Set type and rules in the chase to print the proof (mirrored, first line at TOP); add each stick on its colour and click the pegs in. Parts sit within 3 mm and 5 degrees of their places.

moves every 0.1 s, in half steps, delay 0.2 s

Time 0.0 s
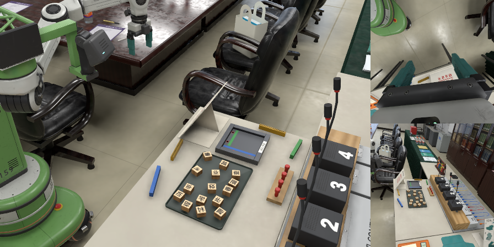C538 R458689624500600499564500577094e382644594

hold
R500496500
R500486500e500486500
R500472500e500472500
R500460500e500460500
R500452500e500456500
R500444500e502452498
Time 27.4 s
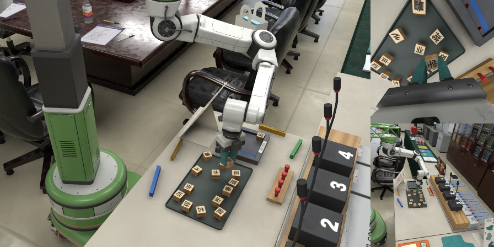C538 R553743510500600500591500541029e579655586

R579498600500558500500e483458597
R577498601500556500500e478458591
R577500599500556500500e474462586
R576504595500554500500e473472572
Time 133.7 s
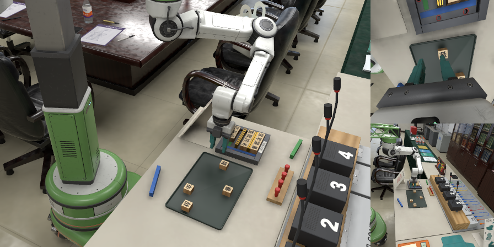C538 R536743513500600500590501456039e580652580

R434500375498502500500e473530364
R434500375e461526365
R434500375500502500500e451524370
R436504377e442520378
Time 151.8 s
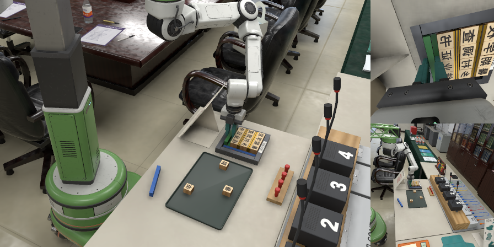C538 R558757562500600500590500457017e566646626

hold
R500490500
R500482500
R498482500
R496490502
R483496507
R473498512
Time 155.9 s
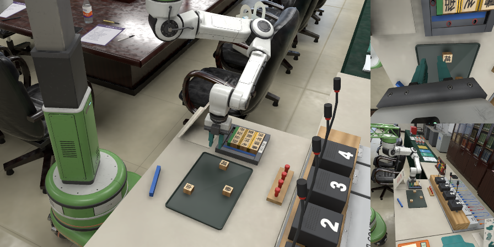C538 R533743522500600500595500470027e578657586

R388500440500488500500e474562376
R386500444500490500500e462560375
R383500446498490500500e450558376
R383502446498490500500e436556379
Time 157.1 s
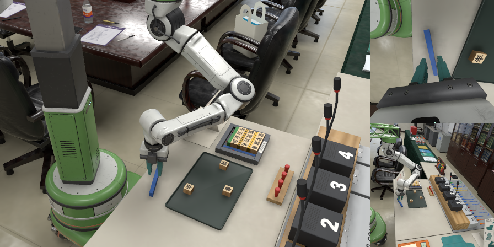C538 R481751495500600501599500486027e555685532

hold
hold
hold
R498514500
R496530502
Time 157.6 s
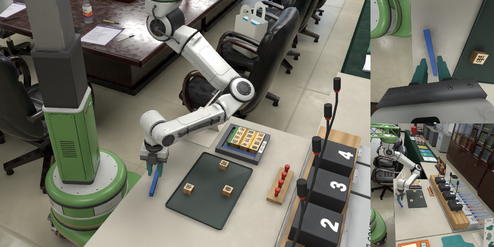C538 R481752495500600500599500486027e555685532

R498536502
R500532500
R500522500
R500512500
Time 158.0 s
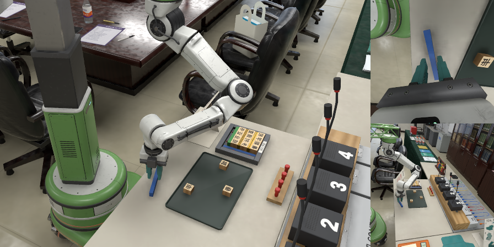C538 R480758496500600500599500486027e553688533

hold
R500500500
R500500500498500500481
hold
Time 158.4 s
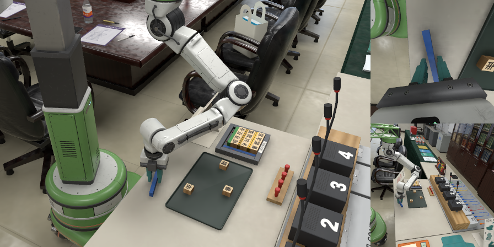C538 R480760496500600501599500486027e553689534

hold
hold
hold
hold
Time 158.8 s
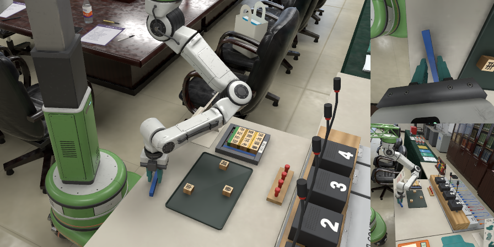C538 R480760496500600500599500486020e553689534

hold
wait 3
R500472500
R504444500500498500500e513474491
R530424506502488500500e532464508
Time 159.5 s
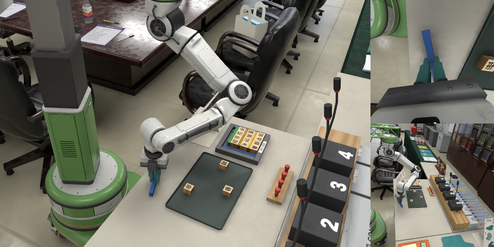C538 R480760496500600500599500486013e553688534

R559422512502478500500e548462535
R593446518500466500500e561468576
R617476524500456500500e563474608
R628494531500450500500e556478626
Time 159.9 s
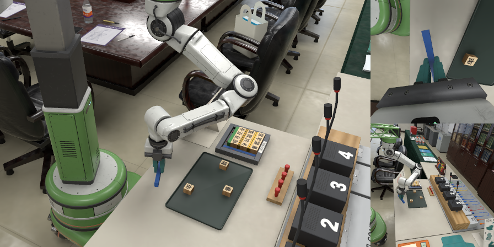C538 R492744498500600500600500501013e563681541

R628498537502448500500
R625500543502448500500
R623500548500448498500
R620500558500448498500e509478631
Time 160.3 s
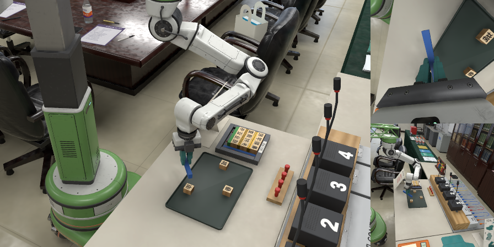C538 R516743504499600500594501533013e572677569

R616500566500448500500e499476628
R609500574500448500500e488480625
R605500581500450498500e478482621
R601502583500452498500e470482612
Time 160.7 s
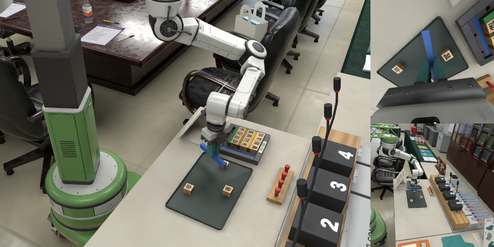C538 R541743518499600500575501566013e572673597

R591508578502454500500e467488596
R564518556502466500500e472500562
R538528533500482500500e482506531
R515526513
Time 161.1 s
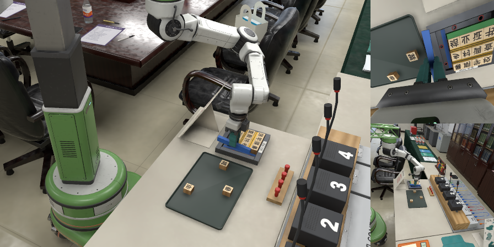C538 R561744535500600500548500588013e565670617

R506516504500498498500
R498508500
R498504498500500500500
R500502498
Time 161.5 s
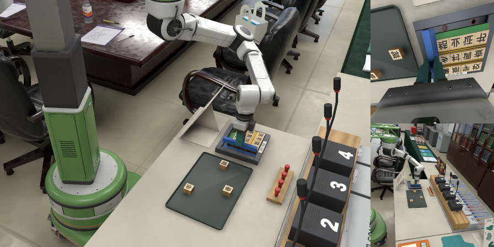C538 R565749538500600500543500590013e564672618

R500502500
hold
hold
hold
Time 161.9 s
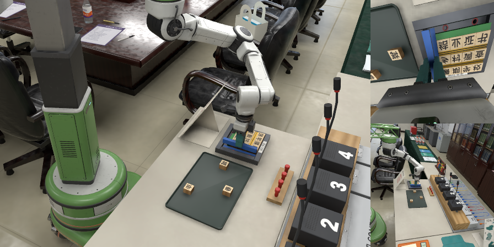C538 R564750538500600500543500590013e564672618

R498502500
R498506502
R500510502500498500500
R500514502
R500516500
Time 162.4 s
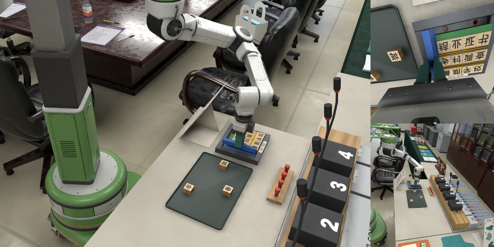C538 R564751538500600500543500590013e563673618

R500514500
R500512500
R500512500
R500512500
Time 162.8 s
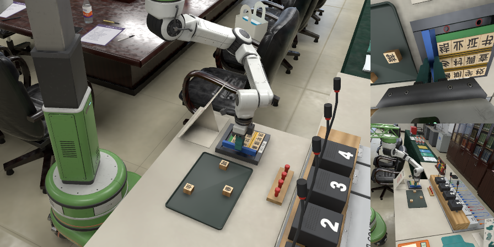C538 R564754538500600500542500591013e562675618

R498512500
R498510500
R500506500
hold
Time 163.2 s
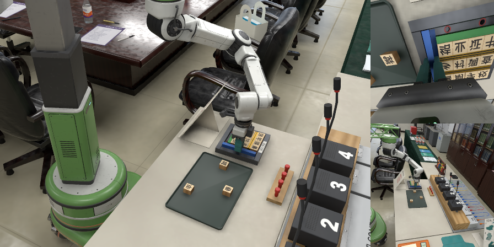C538 R564757538500600500543500591013e562676618

hold
R500500500500500500510
R500500500500500500504
hold
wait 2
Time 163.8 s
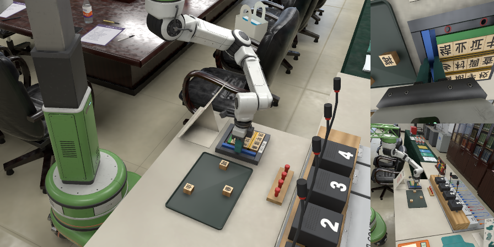C538 R564757538500600500543500590018e562676618

hold
hold
hold
R500490502
R500482502
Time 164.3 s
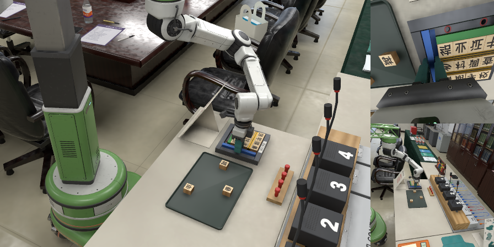C538 R564757538500600500543500590017e562676618

R500482500
R498490498
R493496485
R486498473
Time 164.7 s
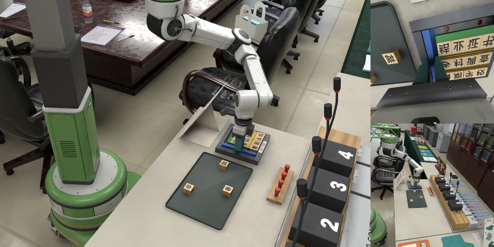C538 R564754538500600500542500591017e562675618

R486500471
R490502477e510504477
R495508486
R498514494
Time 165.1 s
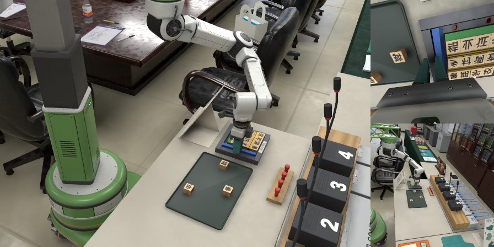C538 R562754533500600500543500590017e564677613

R498512500
R500514504
R503514508
R505514514
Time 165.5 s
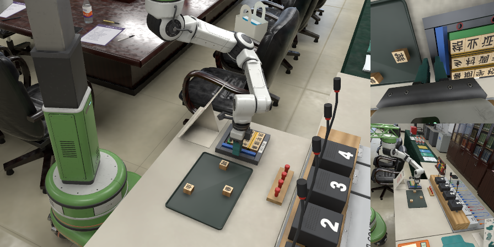C538 R562755532500600500543500591017e564677612

R507514517
R505512512
R507506515
R507506515502500500500
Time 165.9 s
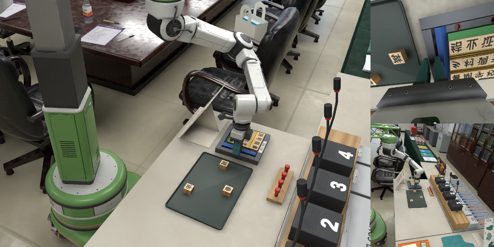C538 R562756533500600499543501590015e563677614

R507506515
hold
R505504512
R505504510
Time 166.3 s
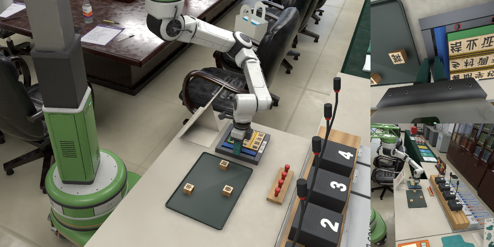C538 R562756533499600498543502590014e563677615

hold
hold
R505504510
R505502510
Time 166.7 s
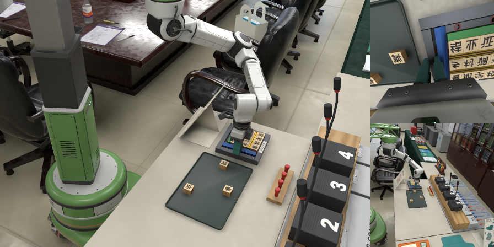C538 R562756533499600498543502590015e563677615

R505500510
hold
R503502510
R503502510
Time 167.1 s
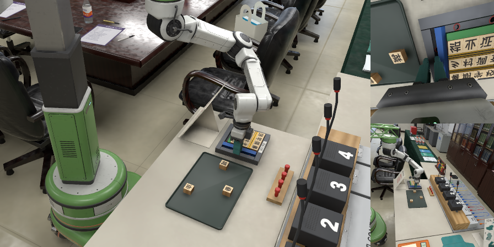C538 R562755534499600499543502590016e563677615

R503502508
hold
hold
R503502508
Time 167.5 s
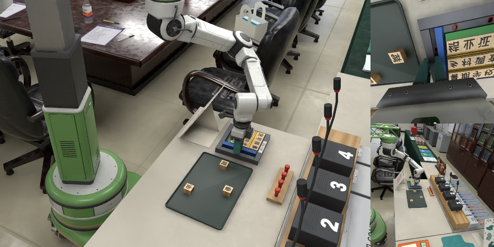C538 R563755534500600499543501590016e563677615

hold
R503502508
R502502506
R502502506
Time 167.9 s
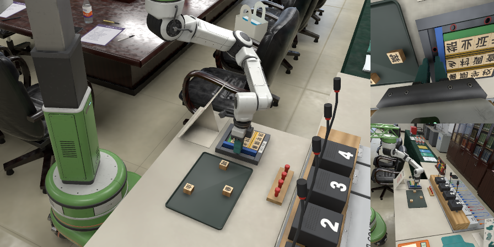C538 R563755535500600500543500590017e563676616

hold
hold
hold
R500472502
R506444500502494500500e512470505
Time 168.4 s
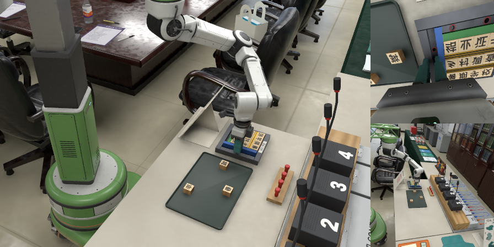C538 R563755535500600499543500590017e563676616

R534426500500470500500e512466507
R570430503500440500528e505476508
R600456507500412500500e500496504
R616484508500396500500e498510494
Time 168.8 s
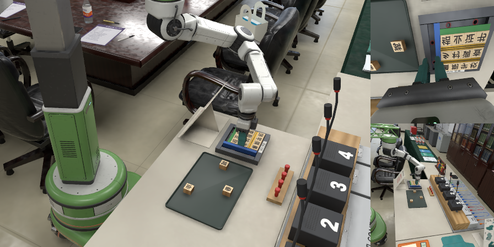C538 R571742536500600500522500598017e565671617

R624498508500390500500e501518482
R624500506500392498500e508514472
R618500506500396498500e512510467
R608500507500406498500e512506465
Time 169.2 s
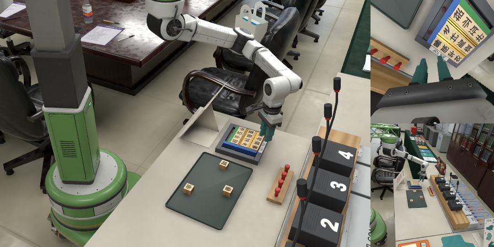C538 R596739538499600500447500585037e565673614

R582500506500430498500e510502471
R552500504500456498500e507500480
R524500500500478498500
hold
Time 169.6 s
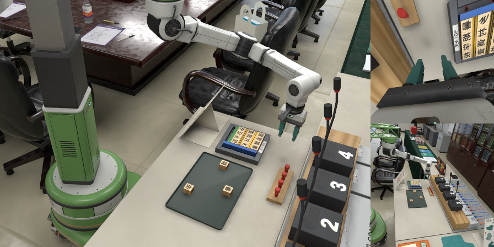C538 R613740539499600500411499546045e568674608

hold
hold
hold
B498495500
B496487500
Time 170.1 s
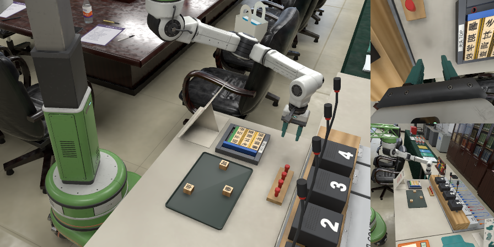C538 R614740539500600500410500543045e568674607

B493478500
B490470500
B487463500
B485457500
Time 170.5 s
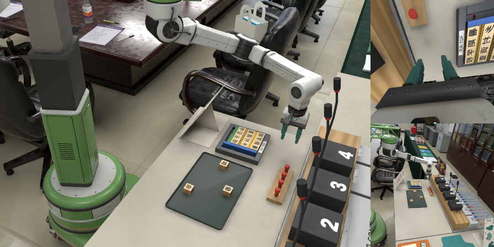C538 R611740531500600500410500543045e565674599

R500500500 B484452500
B484449500
B483448500
B483449500
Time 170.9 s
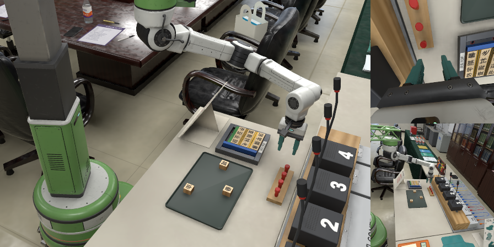C538 R604740513500600500410500543045e557674578

B484452500
B485456500
B487461499
B489468499
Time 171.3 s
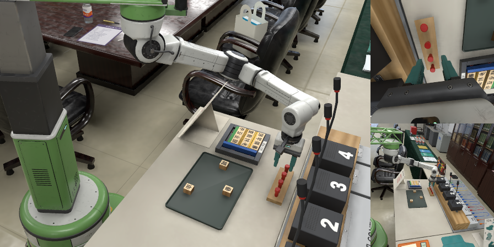C538 R596740491500600500410500543045e549674557

B492476500
B495485500
hold
hold
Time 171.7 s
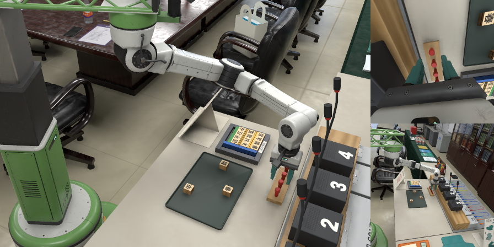C538 R592740479500600500410500543045e545674546

hold
hold
hold
hold
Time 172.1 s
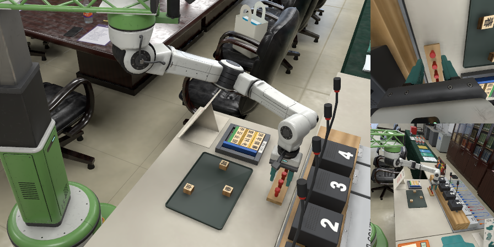C538 R591740478500600500410500543045e545674546

R502508502500500500487
R504516504
R502518504
R500514500
R500508500
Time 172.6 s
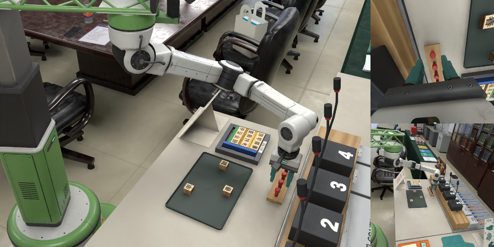C538 R592742478500600500410500543043e545675546

hold
hold
hold
R498514500
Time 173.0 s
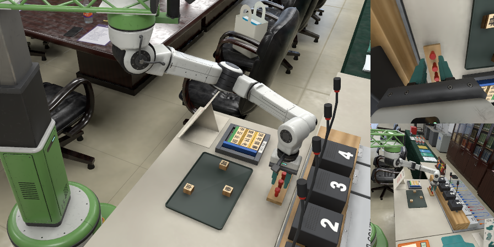C538 R592744479500600500410500543032e545676546

R496530500
R496538498
R498536498
R500526500
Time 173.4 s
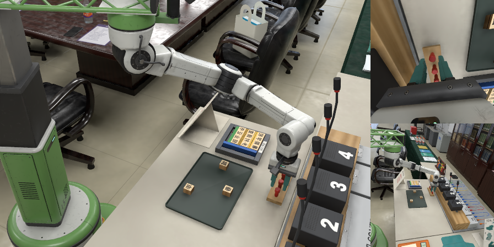C538 R591750478500600500410500543032e544678545

R500514502
hold
hold
R500500500500500500468
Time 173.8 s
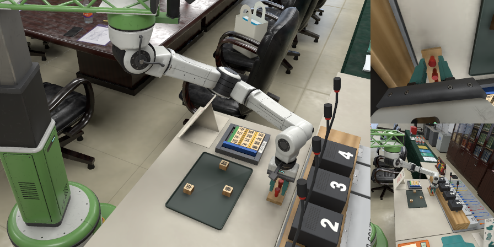C538 R591753478500600500410500543032e543680544

hold
hold
hold
hold
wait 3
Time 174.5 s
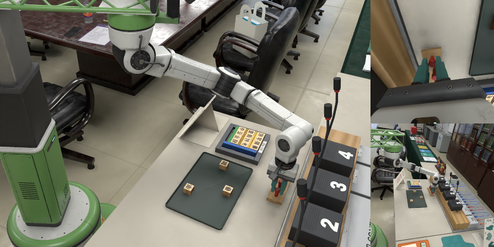C538 R591753478500600500410500543018e543680544

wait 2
R500474500e508482507
R497448508
R487436539
R477440575
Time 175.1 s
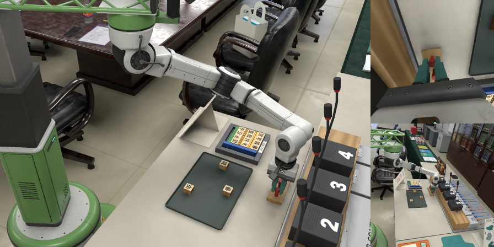C538 R592749478500600500410500543018e544677546

R467460604e457484597
R462484620e443492600
R459498626e431496600
R459500626e424498593
